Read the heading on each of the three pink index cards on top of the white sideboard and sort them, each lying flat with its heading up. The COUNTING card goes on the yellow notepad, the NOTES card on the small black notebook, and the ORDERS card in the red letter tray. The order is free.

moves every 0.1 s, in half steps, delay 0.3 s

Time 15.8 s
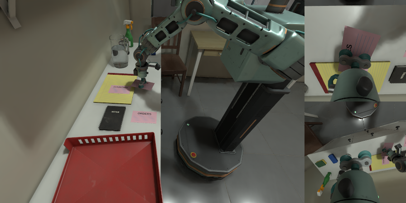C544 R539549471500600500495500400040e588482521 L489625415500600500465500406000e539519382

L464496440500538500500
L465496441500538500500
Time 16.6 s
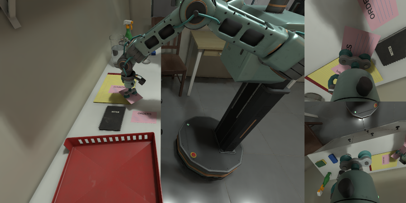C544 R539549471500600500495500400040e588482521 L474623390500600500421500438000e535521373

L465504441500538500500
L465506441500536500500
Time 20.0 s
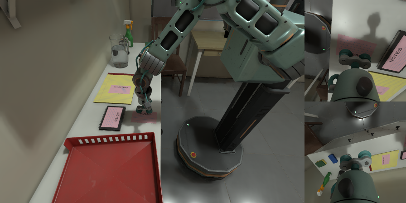C544 R539549471500600500495500400040e588482521 L494624363500600500400500505040e541507370

L498548504
L501532502
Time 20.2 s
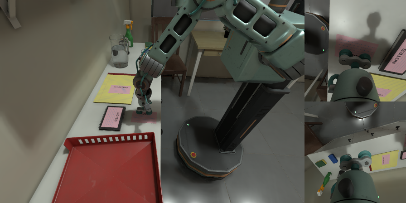C544 R539549471500600500495500400040e588482521 L494628363500600500400500506000e540510370

L503516500
L500502500
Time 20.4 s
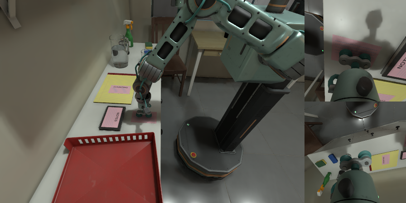C544 R539549471500600500495500400040e588482521 L494634364501600500400500506000e537514370

L500492500
L500478500
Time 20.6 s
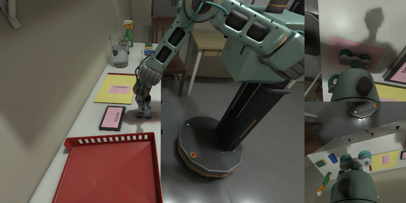C544 R539549471500600500495500400040e588482521 L494637364500600500400500506000e536517370

L500460500
L503452500
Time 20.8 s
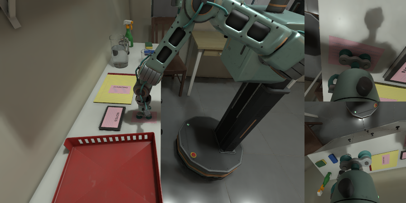C544 R539549471500600500495500400040e588482521 L494637364500600500400500506000e536517370

L503456500
L500468500
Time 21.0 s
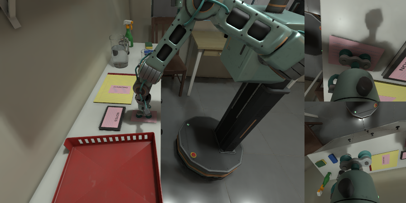C544 R539550471500600500495500400040e588482521 L494634364500600500400500506000e537516370

L499484498
hold
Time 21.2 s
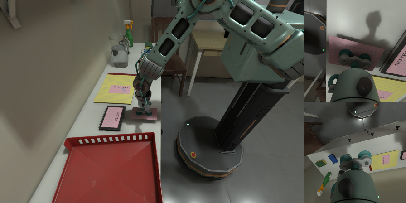C544 R539549471500600500495500400040e588482521 L494628364500600500400500506000e539512371

hold
L500500500
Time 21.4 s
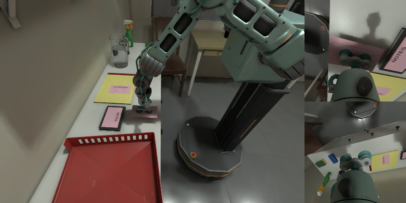C544 R539549471500600500495500400040e588482521 L494626364500600500400500506000e540509371

L499498498
L493486485
